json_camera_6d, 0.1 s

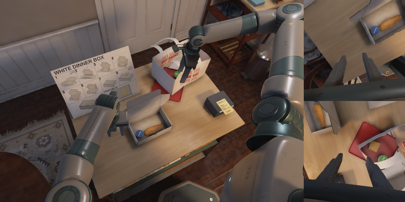R 158 -137 1110, -14 54 83, -6 -84 54, 67. L -163 145 951, -4 51 86, 99 -7 8, 46. Base. Camera 1106, 4 -51 -86
{"right": {"position": [0.158, -0.137, 1.110], "rotation": [-0.988, -0.023, -0.152, -0.062, -0.842, 0.535], "gripper": 0.067}, "left": {"position": [-0.163, 0.145, 0.951], "rotation": [-0.101, -0.859, 0.502, 0.994, -0.068, 0.083], "gripper": 0.046}, "base": [0.000, 0.000, 0.000]}

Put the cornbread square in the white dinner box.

{"right": {"position": [0.132, -0.205, 1.138], "rotation": [-0.989, -0.098, -0.107, 0.025, -0.841, 0.540], "gripper": 0.067}, "left": {"position": [-0.164, 0.145, 0.952], "rotation": [-0.101, -0.859, 0.502, 0.994, -0.068, 0.083], "gripper": 0.046}, "base": [0.000, 0.000, 0.000]}
